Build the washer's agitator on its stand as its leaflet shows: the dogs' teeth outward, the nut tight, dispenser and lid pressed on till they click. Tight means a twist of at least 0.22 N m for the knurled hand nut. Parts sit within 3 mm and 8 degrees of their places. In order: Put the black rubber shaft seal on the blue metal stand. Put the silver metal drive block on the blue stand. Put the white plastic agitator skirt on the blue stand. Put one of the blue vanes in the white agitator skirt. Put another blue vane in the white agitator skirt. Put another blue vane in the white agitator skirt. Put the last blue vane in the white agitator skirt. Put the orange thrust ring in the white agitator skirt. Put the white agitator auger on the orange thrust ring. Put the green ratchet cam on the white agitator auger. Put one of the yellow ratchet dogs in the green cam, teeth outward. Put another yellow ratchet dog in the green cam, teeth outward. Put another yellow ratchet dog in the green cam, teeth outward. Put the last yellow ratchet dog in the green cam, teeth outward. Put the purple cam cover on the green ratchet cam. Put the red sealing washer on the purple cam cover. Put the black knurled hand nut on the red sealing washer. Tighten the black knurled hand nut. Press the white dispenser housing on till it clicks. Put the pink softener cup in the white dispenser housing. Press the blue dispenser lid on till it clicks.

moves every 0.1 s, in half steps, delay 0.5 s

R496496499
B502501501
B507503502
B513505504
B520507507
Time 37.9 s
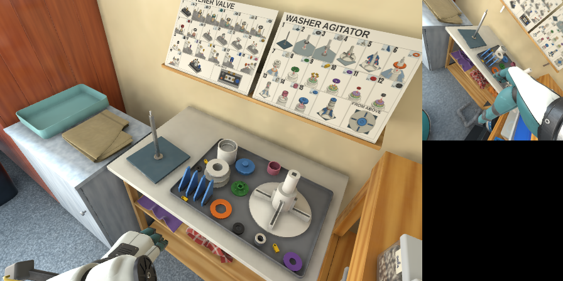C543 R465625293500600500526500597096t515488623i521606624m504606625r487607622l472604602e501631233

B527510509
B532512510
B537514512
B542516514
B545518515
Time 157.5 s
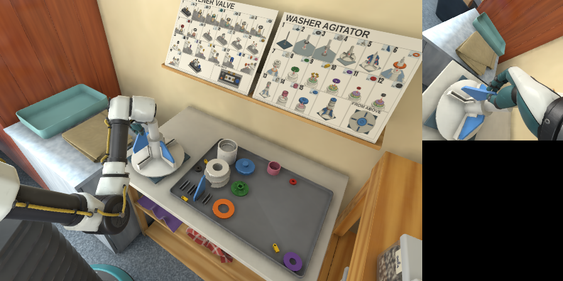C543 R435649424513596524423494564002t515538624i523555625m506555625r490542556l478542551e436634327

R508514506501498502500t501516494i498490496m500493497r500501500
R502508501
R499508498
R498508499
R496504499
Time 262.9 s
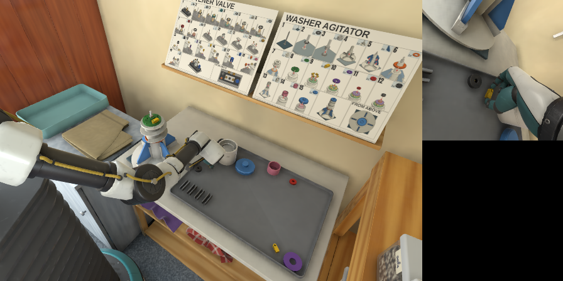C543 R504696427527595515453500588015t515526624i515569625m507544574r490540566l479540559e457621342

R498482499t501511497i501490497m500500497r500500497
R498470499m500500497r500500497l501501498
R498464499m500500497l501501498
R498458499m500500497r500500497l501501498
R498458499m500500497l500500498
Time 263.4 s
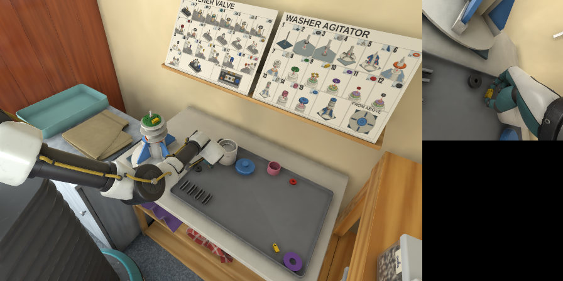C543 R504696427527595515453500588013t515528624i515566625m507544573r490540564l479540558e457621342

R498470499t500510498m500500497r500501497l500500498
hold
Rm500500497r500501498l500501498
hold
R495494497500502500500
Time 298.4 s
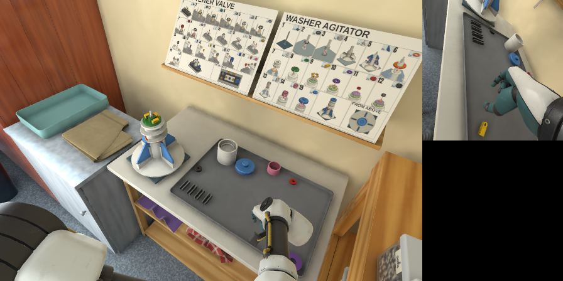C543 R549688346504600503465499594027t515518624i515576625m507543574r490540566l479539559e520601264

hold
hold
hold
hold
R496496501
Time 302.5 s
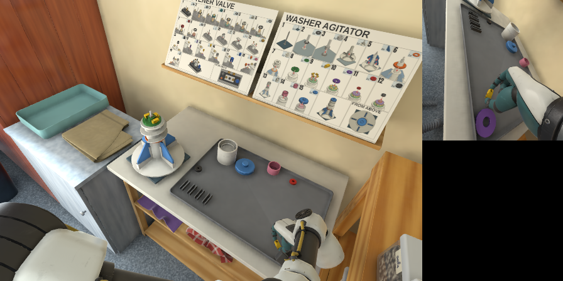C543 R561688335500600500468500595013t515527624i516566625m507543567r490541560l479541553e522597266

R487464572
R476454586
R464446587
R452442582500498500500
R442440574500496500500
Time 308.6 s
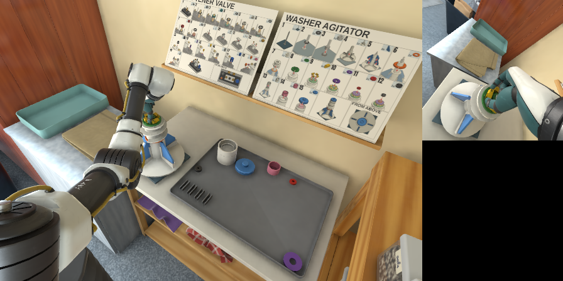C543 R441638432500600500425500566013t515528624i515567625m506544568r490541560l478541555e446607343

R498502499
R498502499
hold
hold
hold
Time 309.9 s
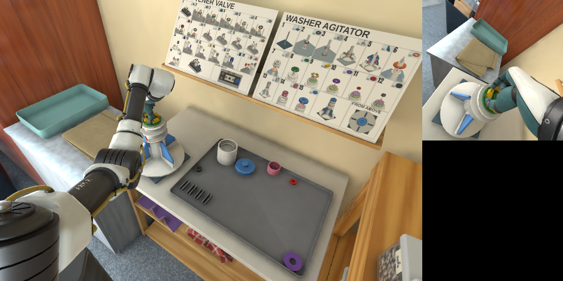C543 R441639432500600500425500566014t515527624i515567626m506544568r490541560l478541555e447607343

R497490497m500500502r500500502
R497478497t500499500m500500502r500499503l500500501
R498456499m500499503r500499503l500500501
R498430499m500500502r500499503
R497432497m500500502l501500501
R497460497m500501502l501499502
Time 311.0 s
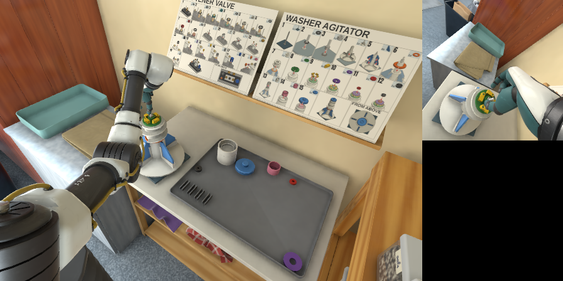C543 R441626432500600500425499566021t515522624i515572626m506543573r490540566l478540558e446604345

Rt500480502i502521501m498513534
Rt501471499i505525499m499543547
Rt501474497i507523497m499558538
Ri506515497m502545517
Rm502526502
Rm502511499
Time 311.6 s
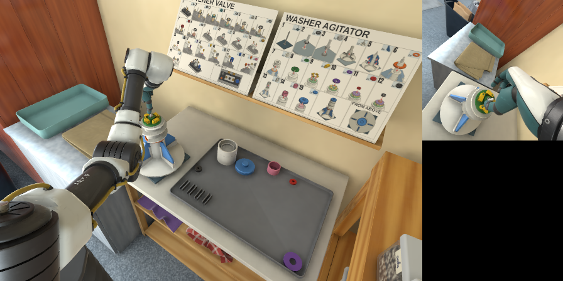C543 R441626432500600500425500566028t514518625i516578627m506543581r490540566l478539560e446603345

Ri501501500
hold
hold
hold
hold
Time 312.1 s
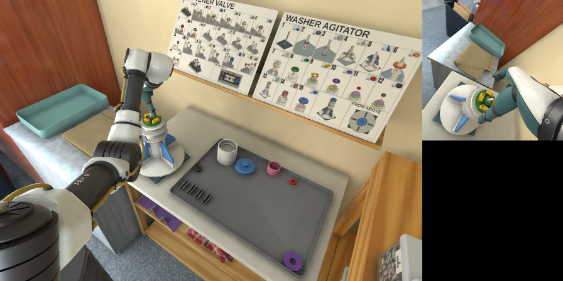C543 R441626432500600500425500566096t515488623i523604625m506602625r490540566l478539560e446603345

hold
R512488482500508500500t500509501i500488501m500490500
R528484465500518500500i500486501m500487500
R549496445502528501500t500508501m500487500
R566510430503536503500t500506500m500494500
R573522426502538501500t500503500m500499500
R573528428502538501500t500507501i500497500m500498500r500500499l501500499
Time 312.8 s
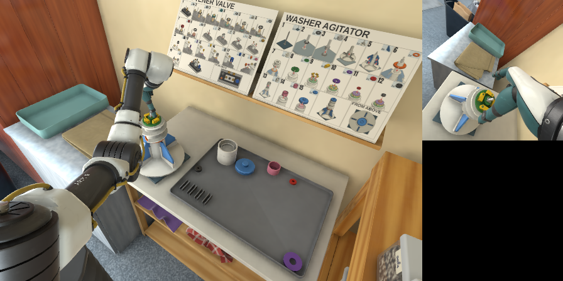C543 R441626432500600500425500566096t515488623i524606624m507607625r490540566l478539560e447603345

R572532432502538501500t500502500i500499500m500499500r500500501l501500500
R572534432502538501500t500502500
R571534433502538501500i500501500r500500501
R571534433502538501500i500501500
R572536432502538499500
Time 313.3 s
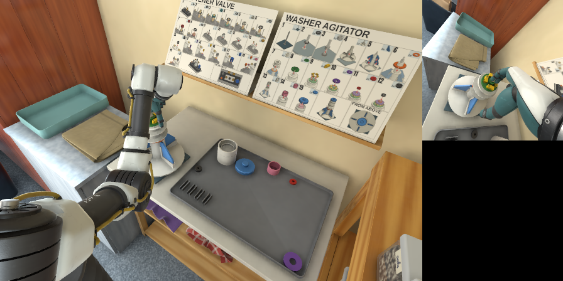C543 R453626420498600502442497581079t515499624i524592625m507593625r490540566l478539560e454620333

R573536434502538499500
R573536434504538499500
R572536436504538499500
R572538436504538499500
R574538436504540499500
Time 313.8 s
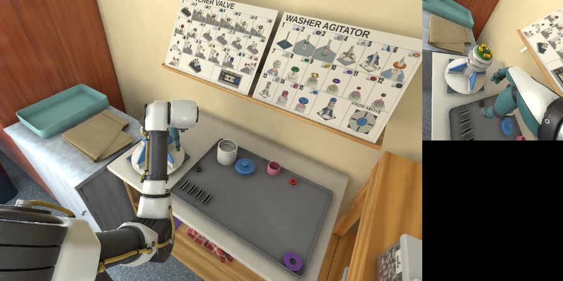C543 R475636400498600507477493597074t515502624i524591625m507592625r490540567l479539560e470633309

R572538436504538499500
R572538438504538499500
R573538440504538499500
R573538442503540497500
R573536442501540498500
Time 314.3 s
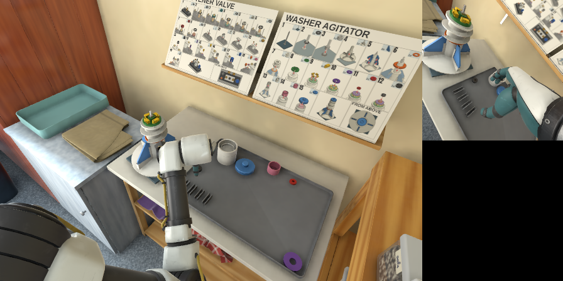C543 R496647383502599510513490599074t515502624i524591625m507592625r490540567l479539560e489633280

R575538442501540498500
R576536444503538497500
R578536443503538497500
R578536443503540497500
R576536446503540497500
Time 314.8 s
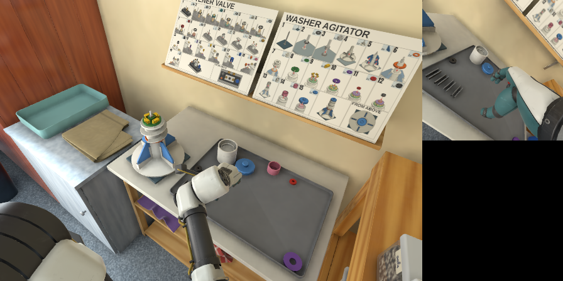C543 R516658366507599512546486588074t515502624i524591625m507592625r490540567l479539560e506618258

R579534447501538496500
R581534446501538496500
R581532448501540496500
R581532448501540496500
R584530452501538496500
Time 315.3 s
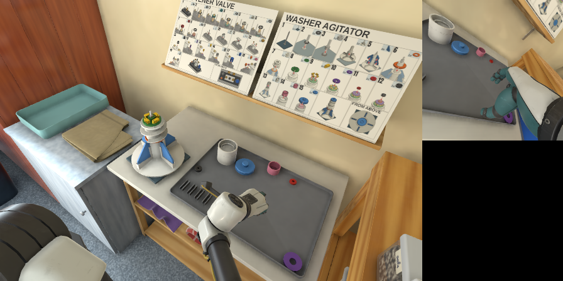C543 R537668350513599512574483565074t515502624i524591625m507592625r490540567l479539560e515604250

R583528454501538496500
R580522461501536496500
R576518466501532496500
R563510474499526496500
R545506483499520496500
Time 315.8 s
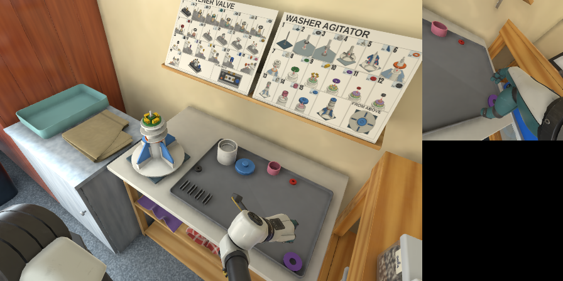C543 R560678335519598507592479534074t515502624i524591625m507592625r490540567l479539560e513606249

R523500494499512498500
hold
hold
hold
hold
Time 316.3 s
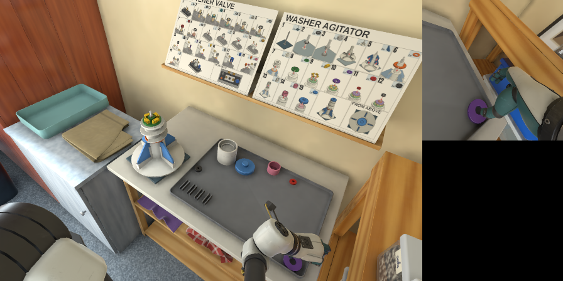C543 R581685325523597501597477505074t515502624i524591625m507592625r490540567l479539560e510613256

hold
R499496502
R499496504
hold
R496496501
hold
R498498501
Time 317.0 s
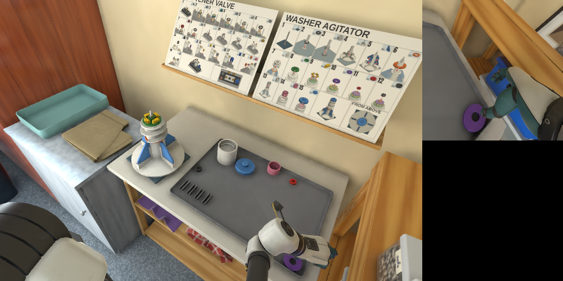C543 R584685324524597500597476500074t515502624i524591625m507592625r490540567l479539560e509614258

R496516499
R493534498
R494534500
R496524501
R498512501
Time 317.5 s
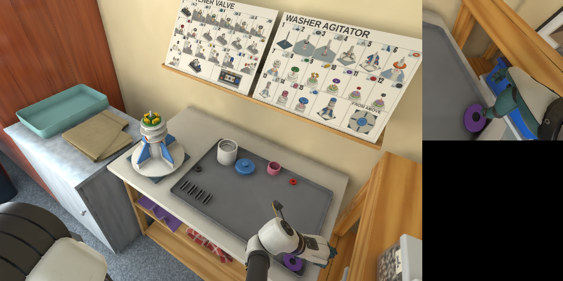C543 R584685324524597500597476500074t515502624i524591625m507592625r490540567l479539560e509615259

R498506501
R493500512
R490498524
R489496528
R487496528
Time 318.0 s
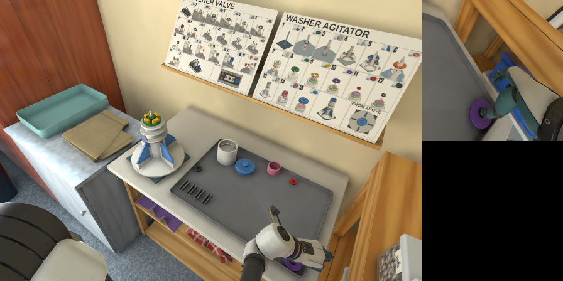C543 R584693324524597500597476500074t515502624i524591625m507592625r490540567l479539560e505620262

R487496528
R489496526
R492496517
R495496505
R499484498
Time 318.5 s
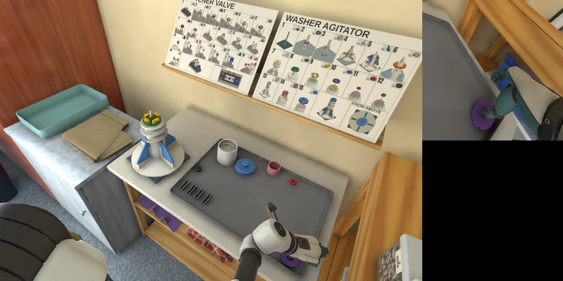C543 R582694328524597500597476500074t515502624i524591625m507592625r490540567l479539560e503623266

R496474495501498502500
R482476497499494513500
R466488497499492525500
R456494500498490532500
R456496500498488532500
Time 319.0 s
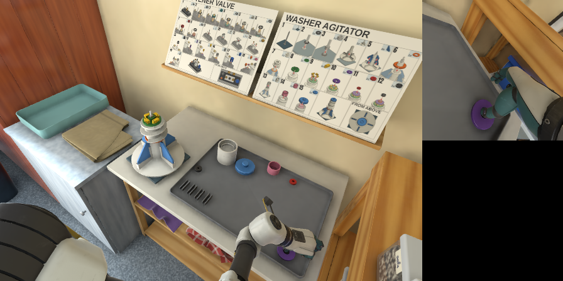C543 R580693333524597500597476500074t515502624i524591625m507592625r490540567l479539560e501625270

R471496500497492519500
hold
hold
hold
R499508502501500502500
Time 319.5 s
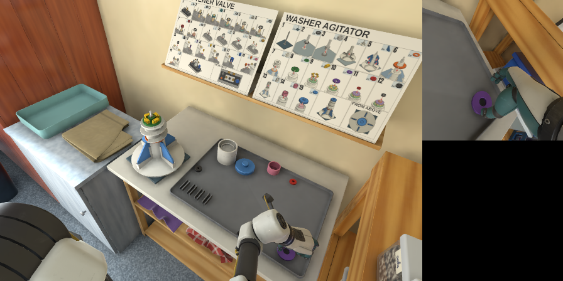C543 R573690332506600500600494507074t515502624i524591625m507592625r490540567l479539560e506619263

R497520503
R496524501
R498520501
R498514501
R498508501
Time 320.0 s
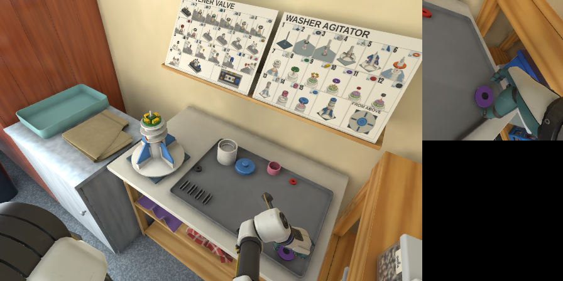C543 R571690332500600499600500509074t515502624i524591625m507592625r490540567l479539560e509616261

R498502501
hold
hold
Rt500505500i500495500m500495500
hold
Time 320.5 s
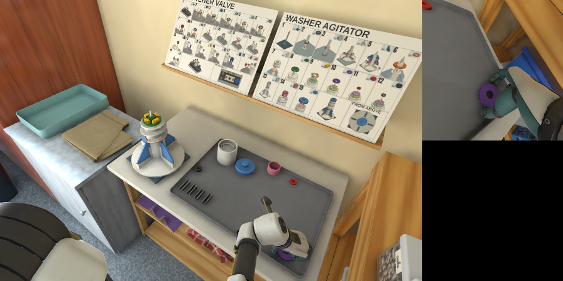C543 R570696332499600500600501509074t515502624i524591625m507592625r490540567l479539560e505620264

Rt500505500i500495500m500495500
Rt500505500i500495500m500495500
Rt500505500i500495500m500495500
Ri500495500m500495500
Rt500504500i500495500m500495500
Rt499504500i500495500m500495500
Rt500499500i500495500m500500501
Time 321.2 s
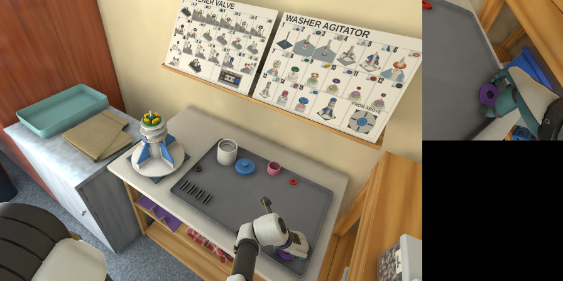C543 R570697332500600500600500509065t515507624i524586625m507587625r490540567l479539560e505621265

Rt500503500i500499500m500499500r500500499
Rt501507500i500499500m500498500r500500497l500500498
R498494501l500500497
R498490501i499498500r500500497
R498482501i499496500m500497500r500500497l501500497
R498478501m500496499r500500497
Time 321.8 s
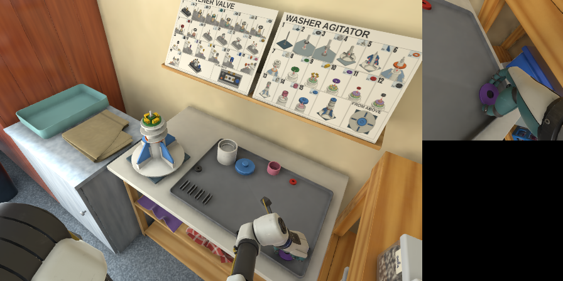C543 R570697332500600500600500509055t515511624i524580625m507581625r490540567l479539560e505621265

R498474501l500501498
R498470501
R498462501r500501498l500501499
R498460501
R499472502
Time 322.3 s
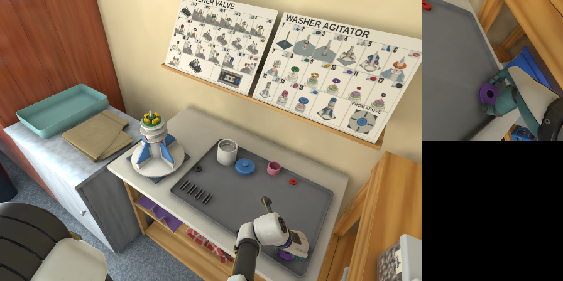C543 R570695332500600500600500509055t516512625i524581626m507582625r490540563l479539557e506620264

hold
hold
hold
hold
hold
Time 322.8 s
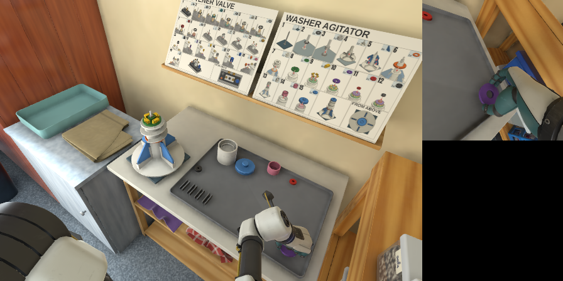C543 R570687332500600500600500509054t516512625i524580626m507581625r490540560l479540554e511613260

R498498499
hold
hold
Rt499506500i500497500m500498500r499501499l500501499
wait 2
R481482514500494500500
R462466529500486500500
R444450545500478500500
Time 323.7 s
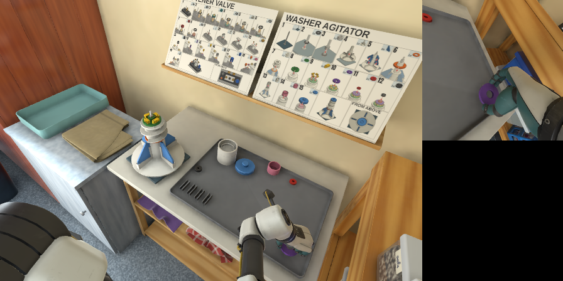C543 R570687332500600500600500509054t516512625i524580626m507581625r490541559l479540554e511613260

R431444557500472500500
R422442563500470500500t501506499i500497499m500497499
R423444565501470502500t501505499i500496499m500496499
R444460547501478502500t500504500i500495500m500496501r500499508l501498506
R473480522t500503500m500496501
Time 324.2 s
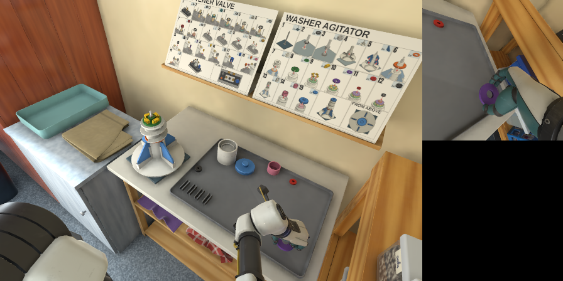C543 R565682336500600500599500516054t515512625i524580626m507581625r490541559l478541553e512611259

Rt500503500i500496500m500496500r500499506
Rt500504500i500495500m500495500l500500502
Ri500495500m500495500
Rt500503500i500496500m500495500
Rt500504500i500495500m500495500
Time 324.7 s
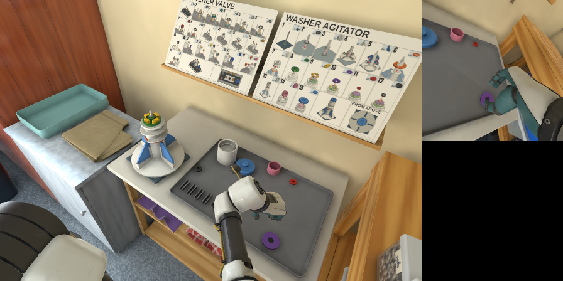C543 R548670350500600500592500538039t515521624i524574625m506576625r490540562l479540556e513611260

Ri500495500m500495500
Rt500504500i500495500m500495500
Rt499504500i500495500m500495500
Rt499504500i500495500m500495500
Rt500504500i500495500m500495500
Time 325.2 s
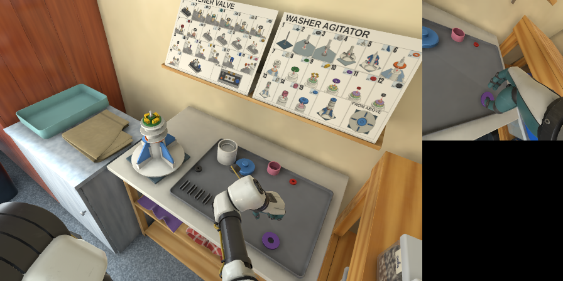C543 R548670350499600500592501538029t515525624i524568625m506569625r490540566l479539560e513611261

Rt500504500i500495500m500495500
Rt500504500i500495500m500495500
Rt500504500i500495500m500495500
Rt500505500i500494500m500495500
Rt500505500m500495500
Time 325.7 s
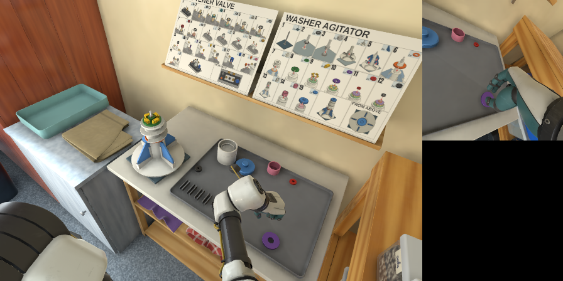C543 R548670350499600500592501538016t515530624i524560625m506562625r490540566l479539560e513611261

R501504498t500492500i500512500m500512500
R514522490499496498500t500478500i501525500m500521500
R528546480499494498500t500467500i500536500m500534500
R540568466499492498500t500473500i499525500m500528500
R543572459500492500500i499516499
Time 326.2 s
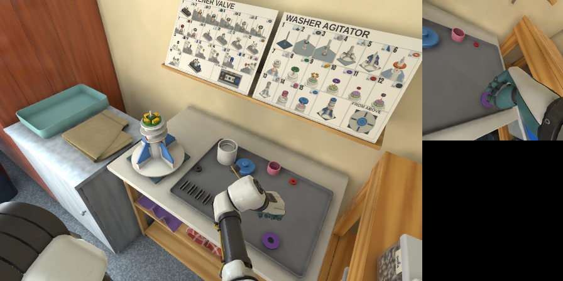C543 R548670350499600500592501538001t515537624i524552626m506553626r490540566l479539560e513611261

R533556462500492500500
R520534474
R507514488499498498500
hold
hold
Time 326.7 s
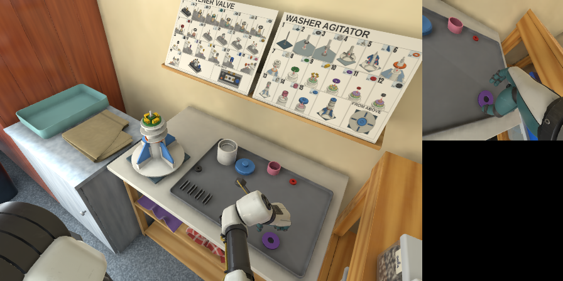C543 R555682345500600500590500543065t515507625i524585626m507587626r490540566l479539560e511613259

hold
R497518503
R495536505
R493534506
R495520505502500499500
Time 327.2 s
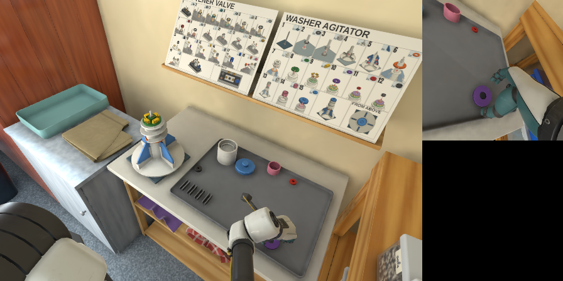C543 R559688340500600499589500546072t515503625i524590625m507591626r490540566l479539560e509614257

R498514501
R499510498
R498502501
hold
hold
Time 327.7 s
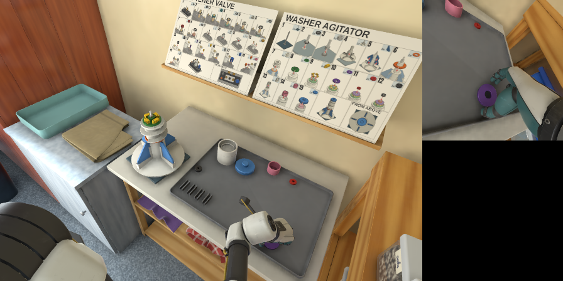C543 R559695341500600500589500546072t515503625i524590625m507591626r490540566l479539560e505620260

Rt500504500i500495500m500495500
hold
Ri500495500m500495500
Rt500504500i500495500m500495500
Rt500504500i500495500m500495500
Rt500504500i500495500m500495500
